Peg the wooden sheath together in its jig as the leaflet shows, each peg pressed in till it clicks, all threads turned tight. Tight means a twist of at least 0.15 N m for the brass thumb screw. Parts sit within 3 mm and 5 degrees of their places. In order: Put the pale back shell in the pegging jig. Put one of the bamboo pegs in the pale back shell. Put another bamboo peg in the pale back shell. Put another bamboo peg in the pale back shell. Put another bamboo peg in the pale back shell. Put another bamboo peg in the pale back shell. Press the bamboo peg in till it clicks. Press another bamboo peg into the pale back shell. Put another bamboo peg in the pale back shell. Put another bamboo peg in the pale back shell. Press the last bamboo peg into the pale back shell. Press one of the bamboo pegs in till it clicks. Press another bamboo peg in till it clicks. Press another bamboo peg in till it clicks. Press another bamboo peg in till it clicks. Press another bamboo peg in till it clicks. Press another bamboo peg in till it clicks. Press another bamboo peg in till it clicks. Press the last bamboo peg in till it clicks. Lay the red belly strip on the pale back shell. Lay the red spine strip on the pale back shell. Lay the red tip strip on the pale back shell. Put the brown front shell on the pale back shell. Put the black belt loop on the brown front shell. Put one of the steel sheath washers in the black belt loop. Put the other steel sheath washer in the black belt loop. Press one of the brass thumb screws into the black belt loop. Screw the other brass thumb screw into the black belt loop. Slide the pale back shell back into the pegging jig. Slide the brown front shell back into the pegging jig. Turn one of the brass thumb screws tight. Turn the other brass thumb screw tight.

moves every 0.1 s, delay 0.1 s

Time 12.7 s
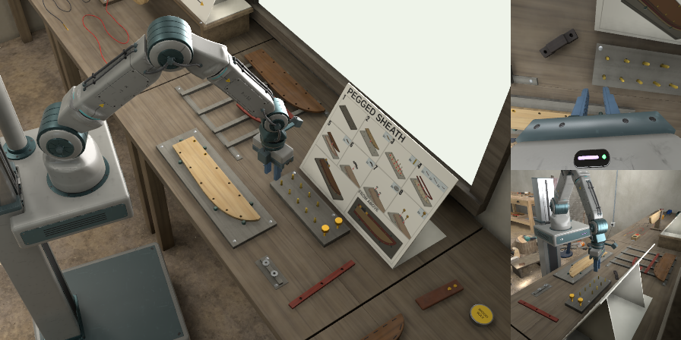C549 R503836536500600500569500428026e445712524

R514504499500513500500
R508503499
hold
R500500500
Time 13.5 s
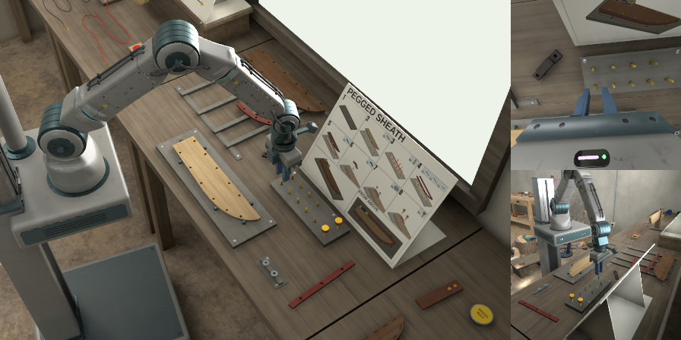C549 R509837536500600500554500416022e448716526

R499518500
R500522500
R500519500
R500512500
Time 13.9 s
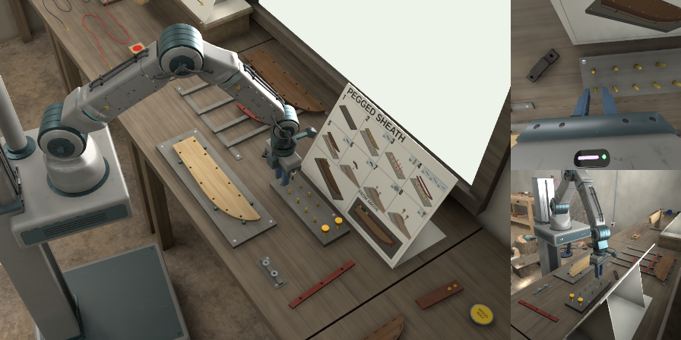C549 R509843536500600500555500416022e450719526

hold
hold
R500499500500500500478
hold
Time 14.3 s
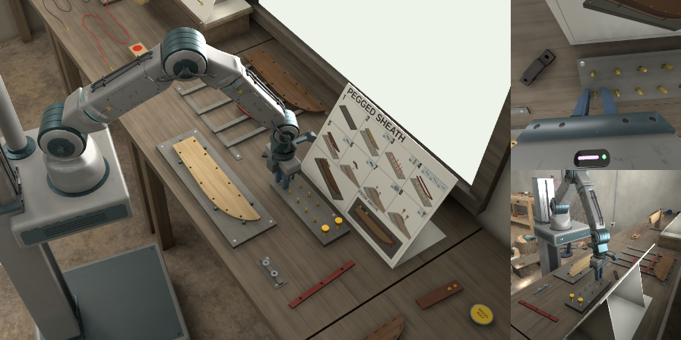C549 R509846536500600500555500416022e451721527

hold
R500500500
R500498500
R500487500
R497475499
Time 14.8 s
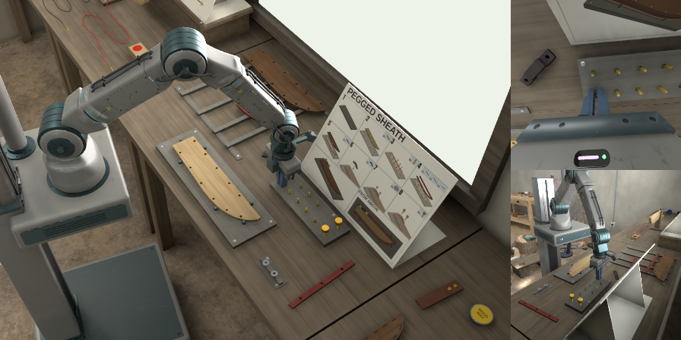C549 R509845536500600500555500417005e451721527

R483471494
R468476489
R456486485
R451495483500500500500
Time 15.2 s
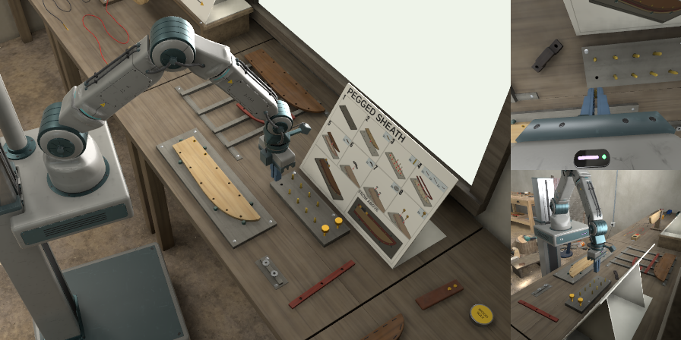C549 R503835533500600500555500416005e444711525

R450502482
R453505483
R468511488
R484515494
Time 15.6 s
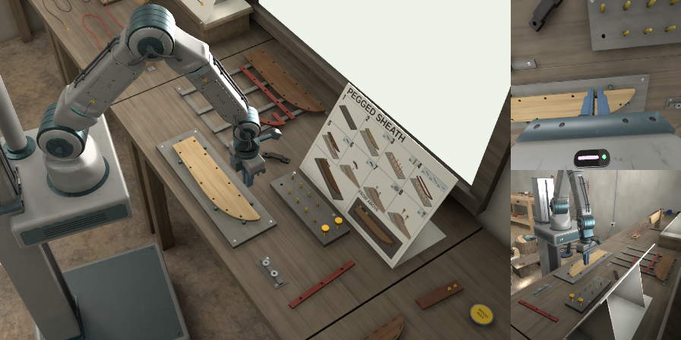C549 R483835526501600500555500416005e435702521

R495513499
hold
hold
hold
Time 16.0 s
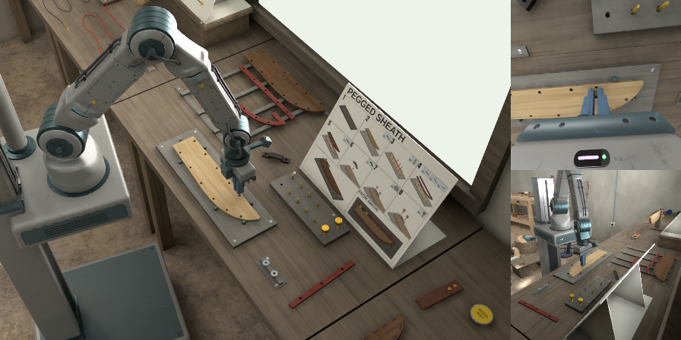C549 R478839525500600500555500416005e437703521

R501503499
R502505499
R501505499
R501504500
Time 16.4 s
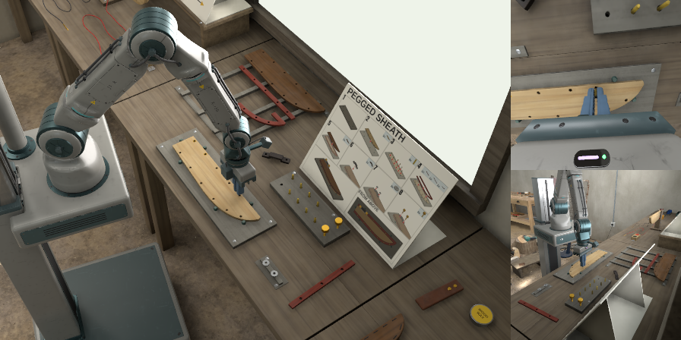C549 R479840525500600500555500416005e437704521

R500503500
R500503500
R500505500
R500506500
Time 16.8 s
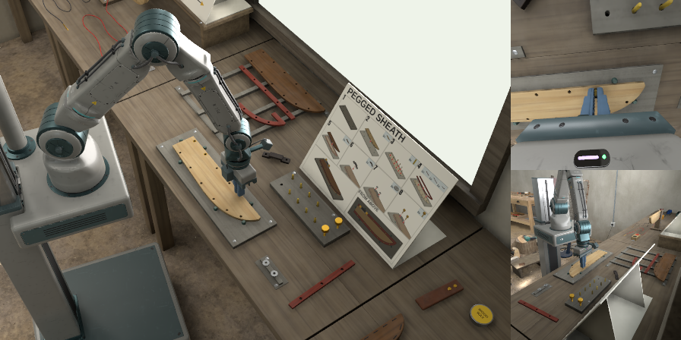C549 R479842525500600500555500416005e438705521

R500508500
R500510500
R500509500
hold
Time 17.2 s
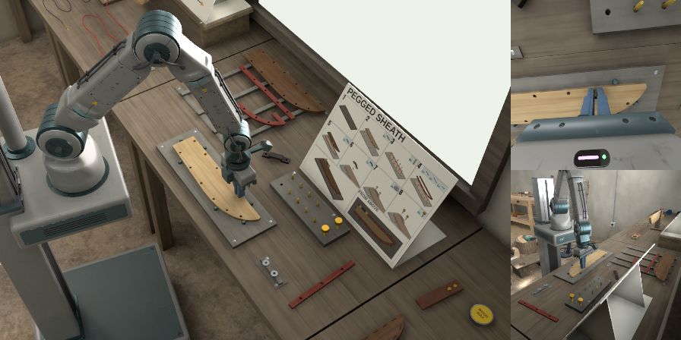C549 R479843525500600500555500416005e440706521

hold
R500502500
R500500500500500501517
hold
hold
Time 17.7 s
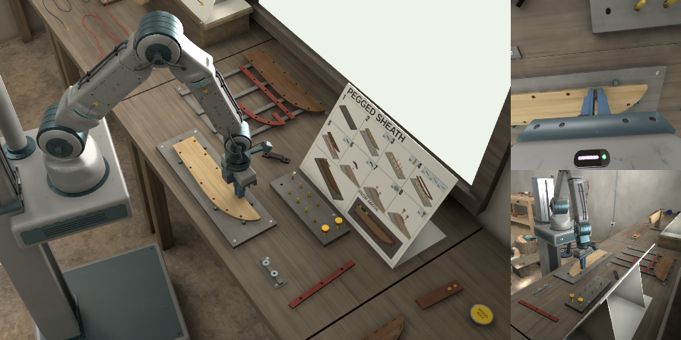C549 R479844525500600500555500416010e440706521

hold
R500497500
R502488500
R506478500
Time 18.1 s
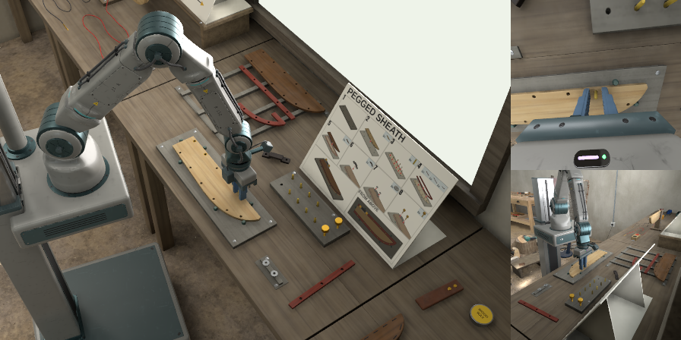C549 R479843525499600500555500416022e440706521

R523479501
R541487503
R551496504500500500500
R553499504
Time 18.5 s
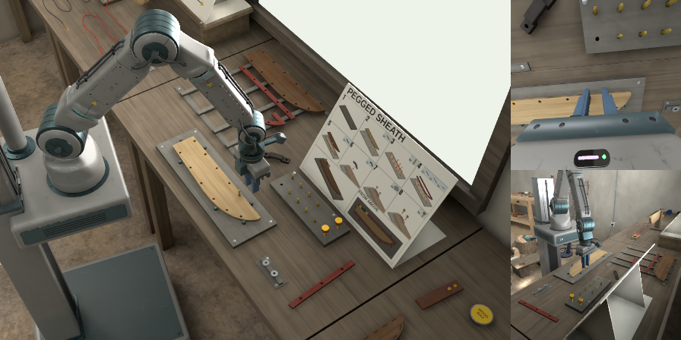C549 R491836525500600500555500416022e439705520

R552499503
R549501503
R536506503
R520510502
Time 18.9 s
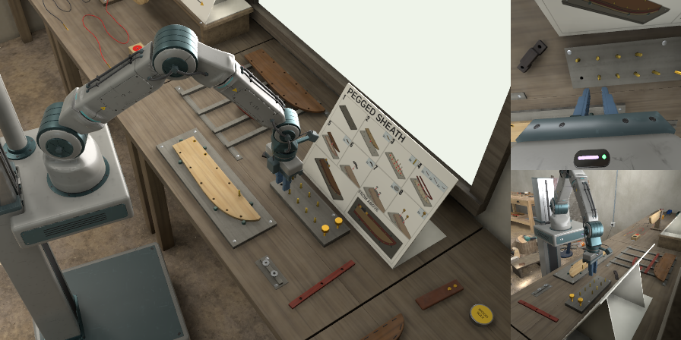C549 R511836527499600500555500417022e448715521

R508508501
hold
hold
hold
R500507500
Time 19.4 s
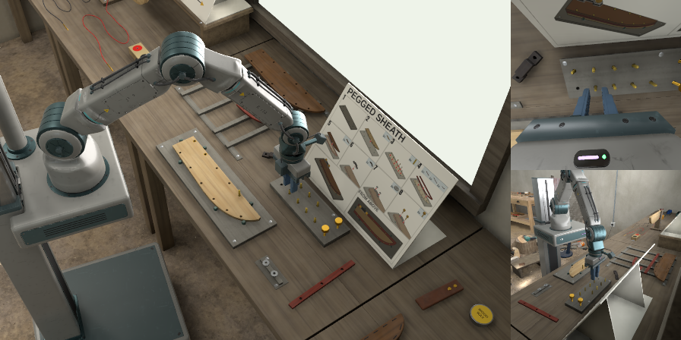C549 R515839527500600500555500417022e451720521

R500514500
R500517500
R500514500
R499508500
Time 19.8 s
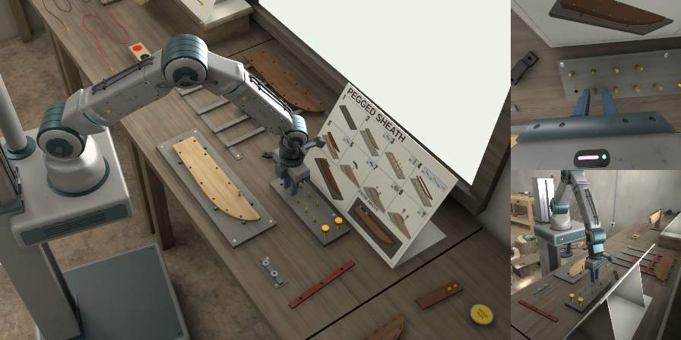C549 R515843527500600500555500417022e453722521

hold
hold
R500500500500500500478
hold
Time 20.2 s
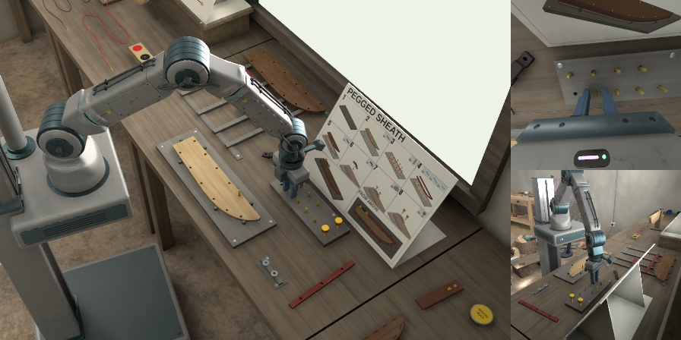C549 R514846527500600500555500417022e453723522

hold
hold
R500498500
R500487500
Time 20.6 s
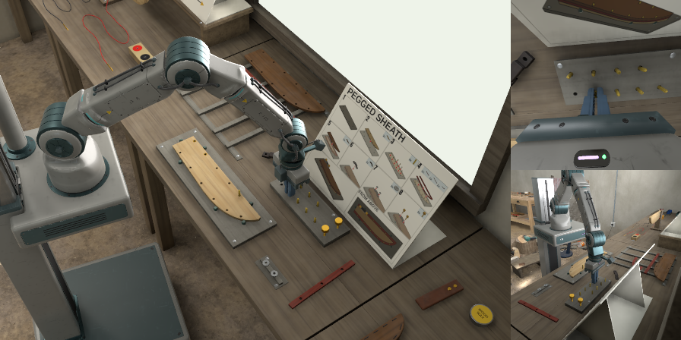C549 R514846527500600500555500417005e453723522

R497476500
R482472503
R465477507
R454486510
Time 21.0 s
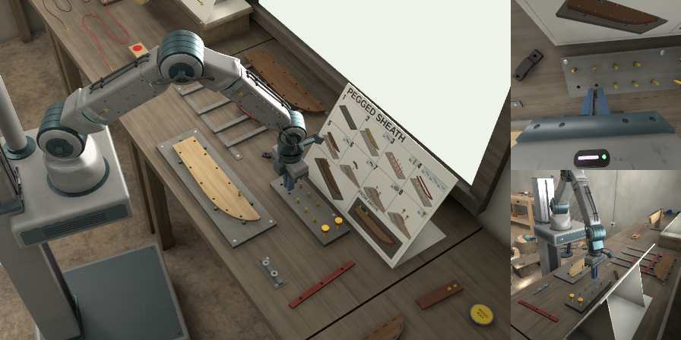C549 R512838528500600500555500416005e449717522

R449495511
R446500511
R446501511
R447502511
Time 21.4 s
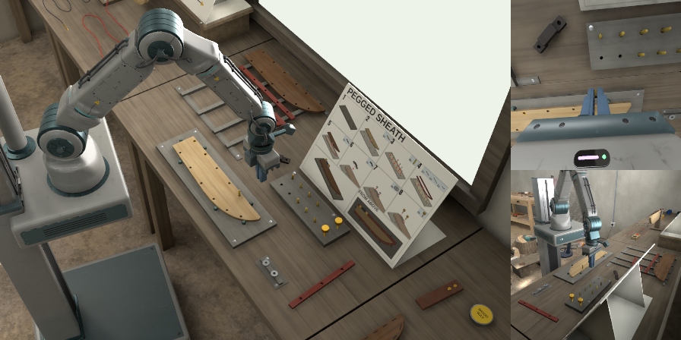C549 R492834532500600500555500417005e439705524

R452505510
R467511507
R483515503
R495512501
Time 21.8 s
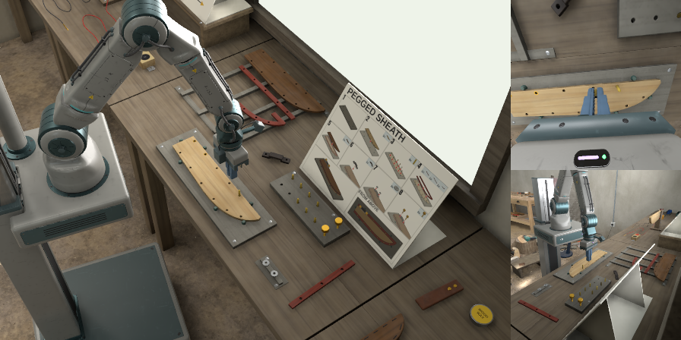C549 R473837536501600500555500417005e432700527

R499505500
hold
R500500500
hold
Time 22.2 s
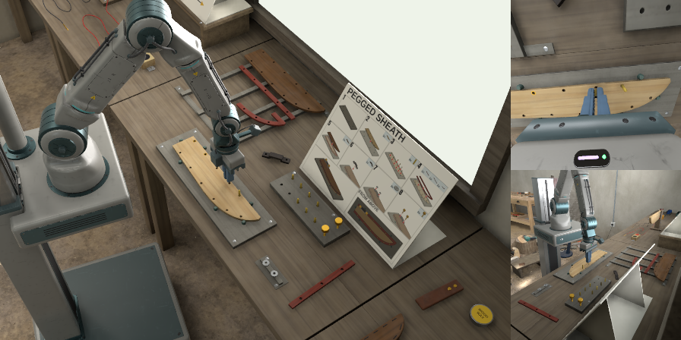C549 R471840536500600500555500416005e434701528

R501503500
R500505500
R500506500
R500505500
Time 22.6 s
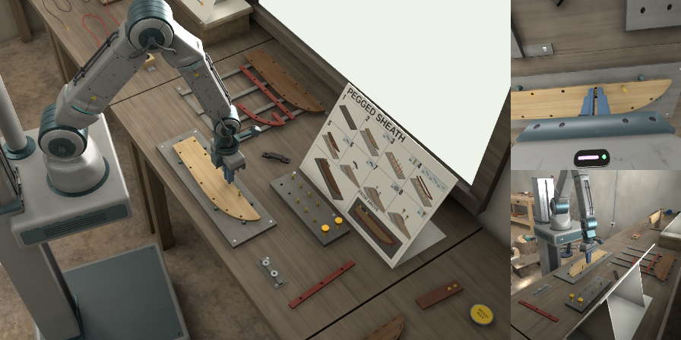C549 R471841536500600500555500416005e435702528

R500505500
R500506500
R500509500
R500510500
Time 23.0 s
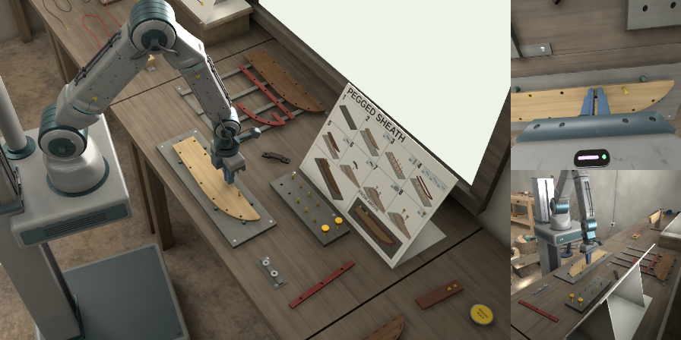C549 R471842536500600500555500416005e436703528

R500509500
hold
hold
hold
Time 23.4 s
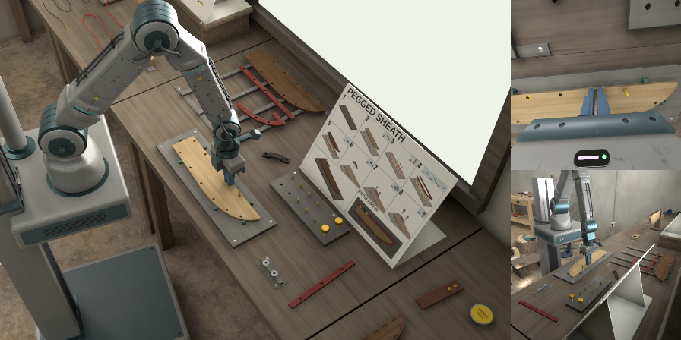C549 R471844536500600500555500416005e437704529

R500502499
R500500499500500500517
hold
hold
hold
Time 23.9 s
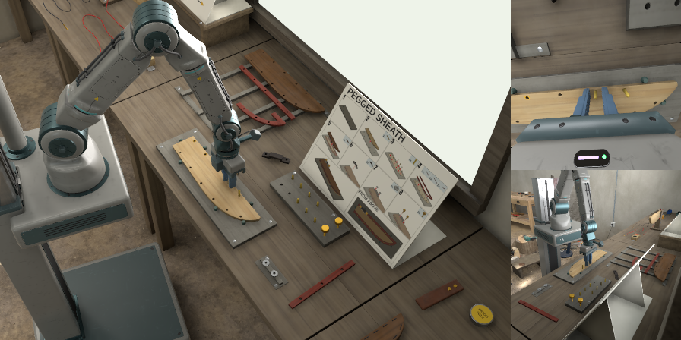C549 R471844536500600500555500416022e437704528

R501497500
R503486499
R508476497
R524479491
R542489485
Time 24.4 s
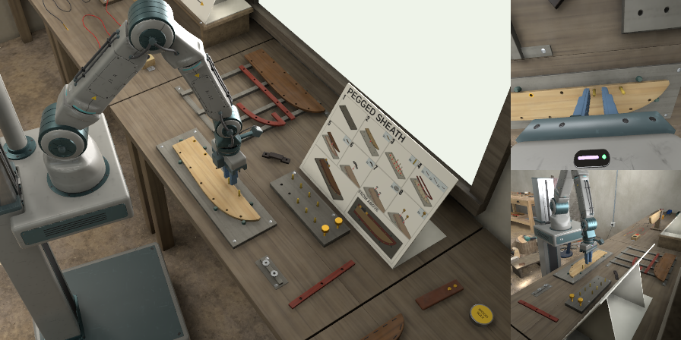C549 R473839535500600500555500417022e434701527

R553497482
R555499481
R554499481
R554500480
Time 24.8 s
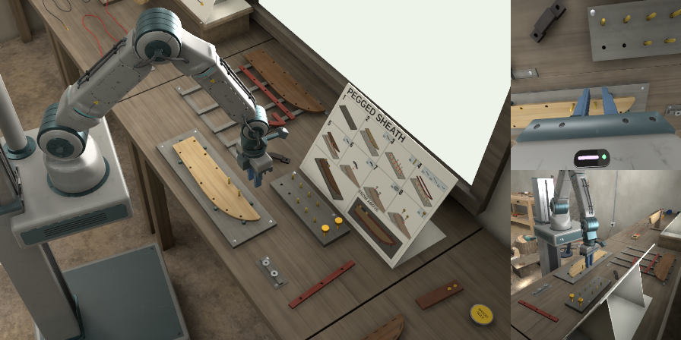C549 R492836529500600500555500416022e440706522

R553500481
R550501482
R537506487
R522511492
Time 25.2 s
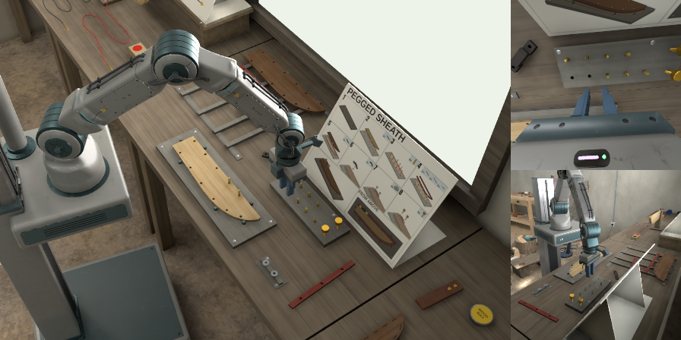C549 R514836521500600500555500417022e450717517

R509508497
R503503500
hold
hold
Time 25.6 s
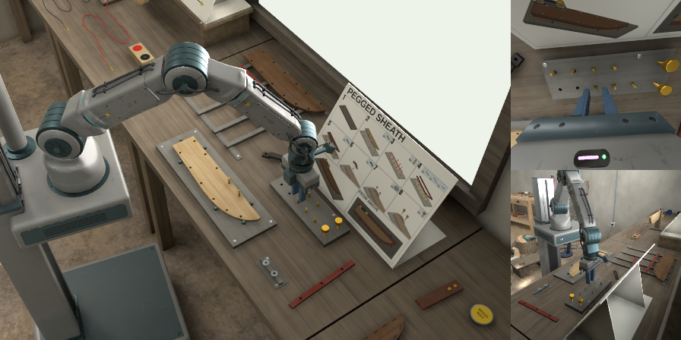C549 R520839519500600500555500416022e453723516

R500500500
R500501500
R500507500
R500513500
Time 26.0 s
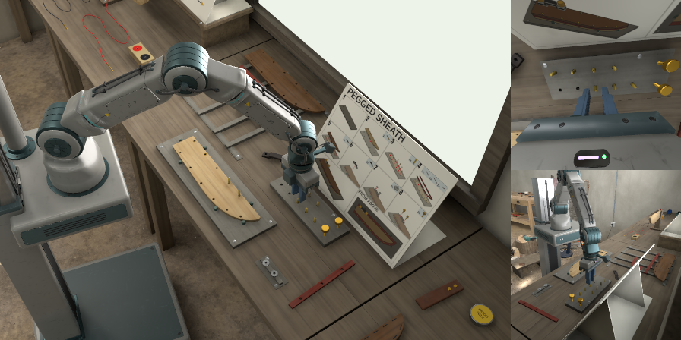C549 R520839519500600500555500416022e453723516

R500516500
R500514500
R500508500
hold
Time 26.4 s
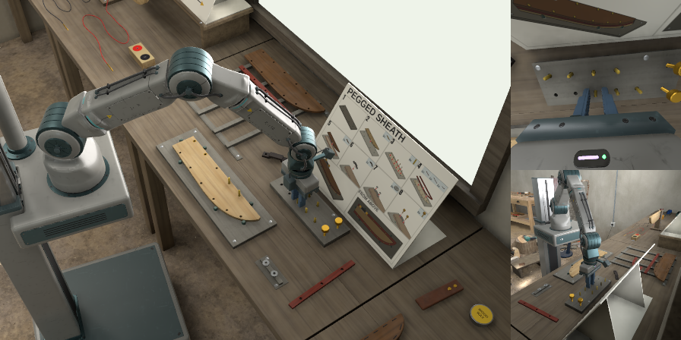C549 R520845519500600500555500416022e455726516

hold
R500500500499500501478
hold
R500500500500500500500
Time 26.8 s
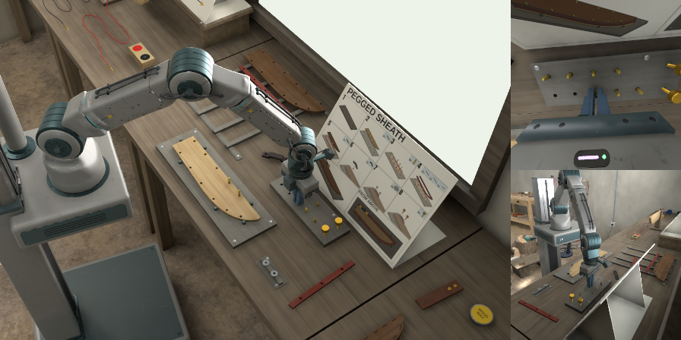C549 R520846519499600499555500417005e456727517

hold
R500498500
R500488500
R497476502
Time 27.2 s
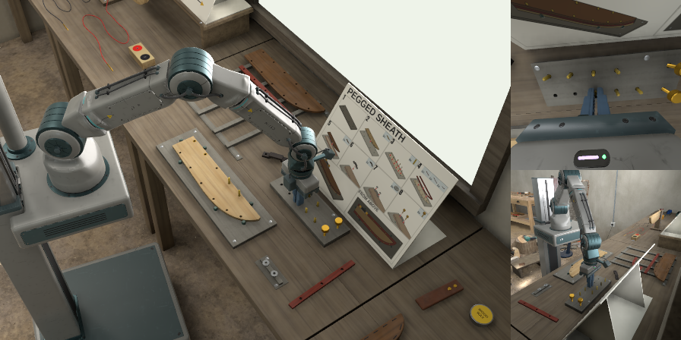C549 R520845519500600499555500416005e455727517

R484472508
R470476517
R459486523
R454495525
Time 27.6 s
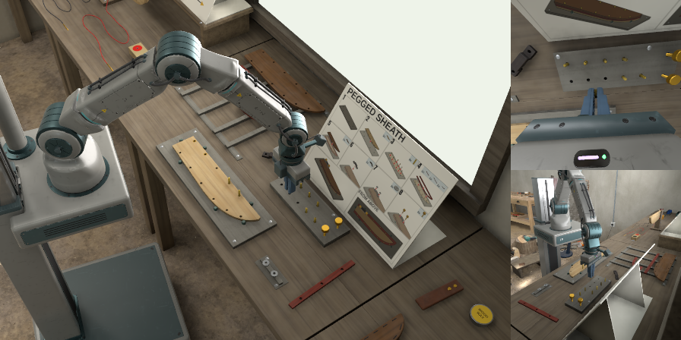C549 R512835524500600499555499416005e449717518

R452500525
R452500526
R452500526
R452500526
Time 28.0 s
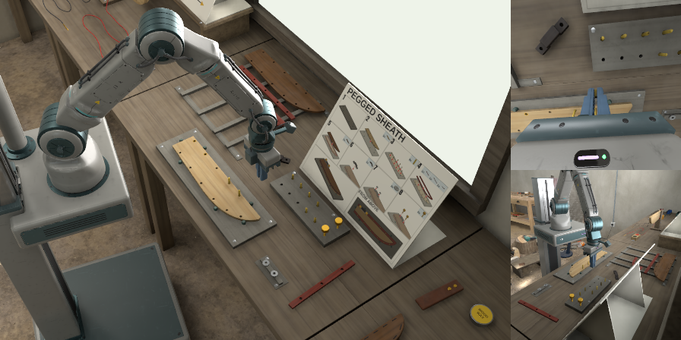C549 R492834534500600499555499416005e440707525

R452500526
R452501526
R453502525
R457505523
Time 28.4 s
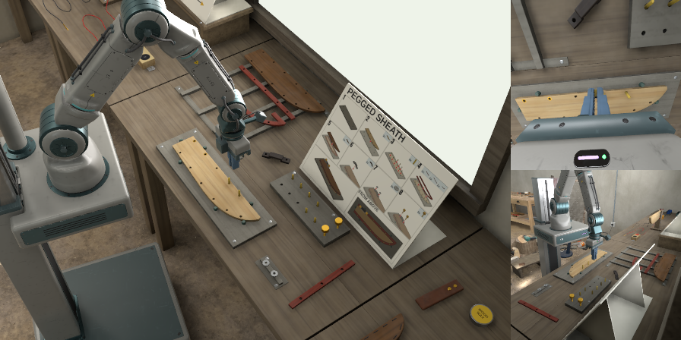C549 R472835545500600499555499416005e431700532

R470511516
R485516509
R495512503501500500500
hold
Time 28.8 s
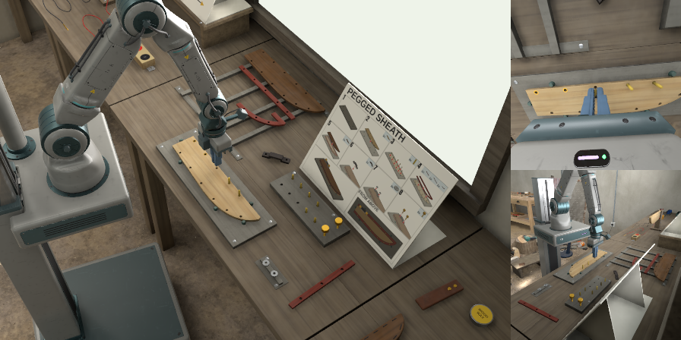C549 R462839551500600499555500416005e429699538

R500500499
hold
hold
hold
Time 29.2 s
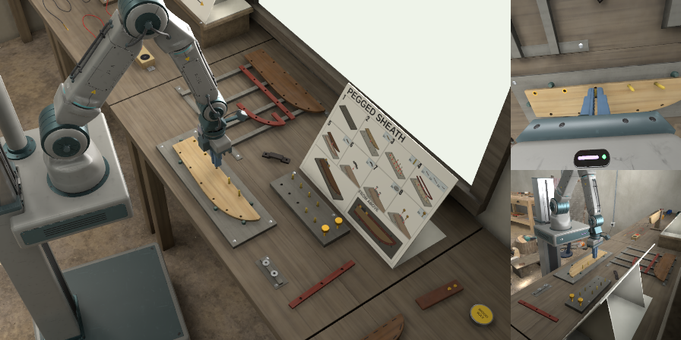C549 R462840550500600500555500416005e430700538

R500502500
R500505500
R500506500
R500505500
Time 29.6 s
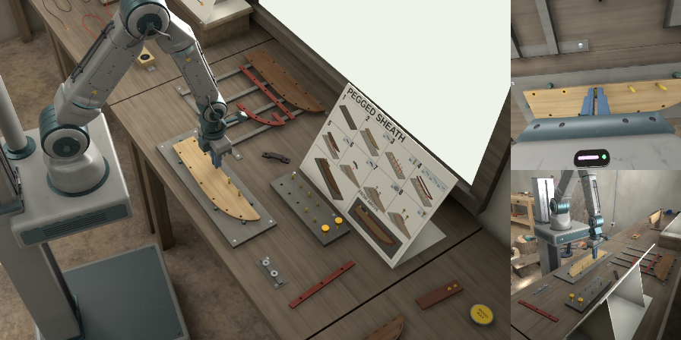C549 R462841550500600500555500416005e430700538

R500505500
R500507500
R500509500
R500510500
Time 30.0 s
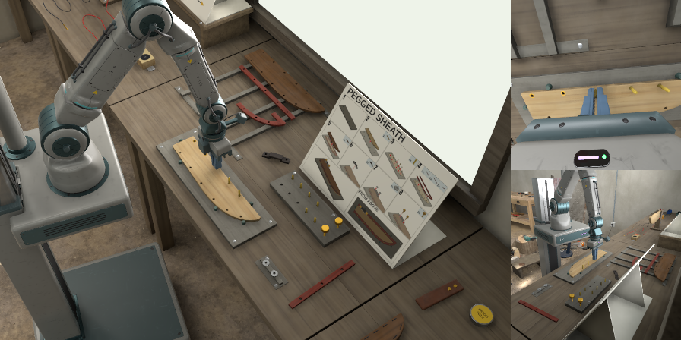C549 R462843550500600500555500416005e432701539

R500509500
hold
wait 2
R500502500
R500500500500500501517
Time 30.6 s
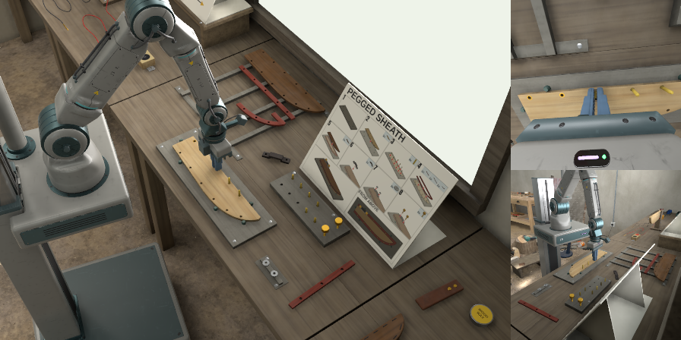C549 R462844551500600500555500416005e433703539

hold
hold
hold
R500497500
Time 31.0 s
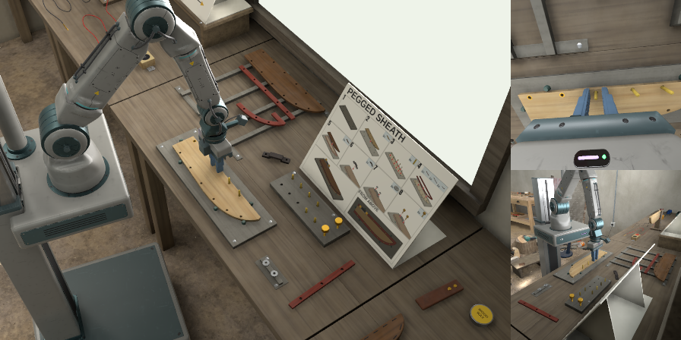C549 R462844550500600500555500416022e433703539

R502487498
R507476495
R523478486
R538488476
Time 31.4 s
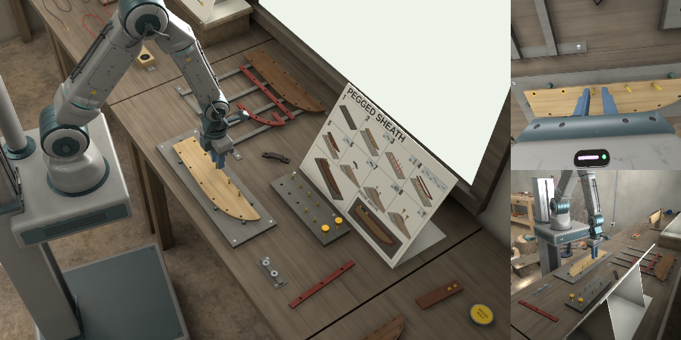C549 R464838549500600500555500417022e430700537

R547497470
R549499469499500500500
R549499469
R549500469
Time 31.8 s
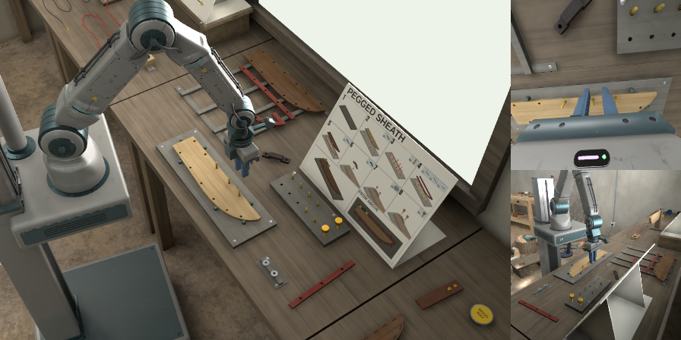C549 R483836537499600500555500417022e435702528

R549500469
R548500470
R548500470
R548500470
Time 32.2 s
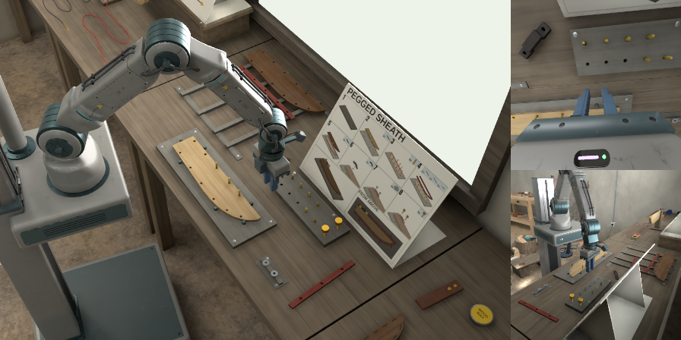C549 R503836525499600499555500417022e444710520

R548500470
R545501472
R533506479
R520511488
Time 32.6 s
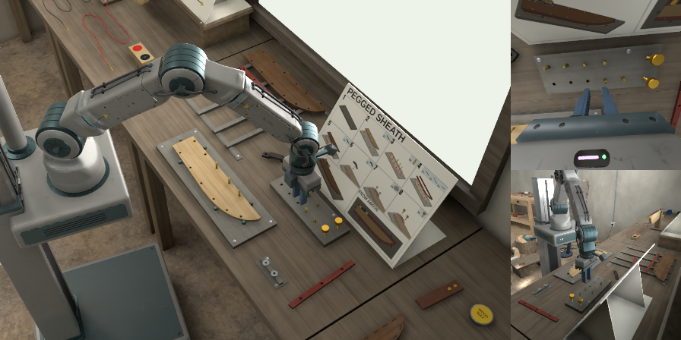C549 R522836513499600499555500417022e452722513

R508509495
hold
hold
hold
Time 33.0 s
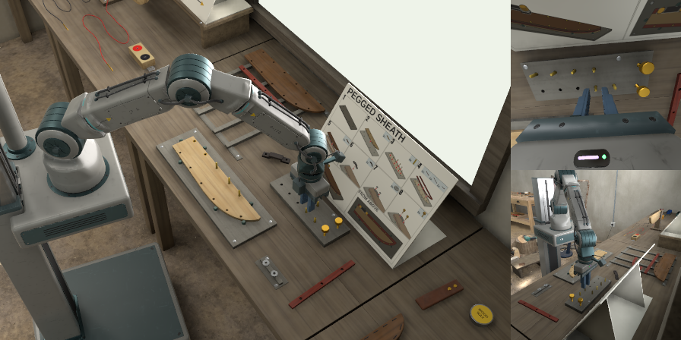C549 R526839511499600499555500417022e456727512

R500507500
R500513500
R500516500
R500514500
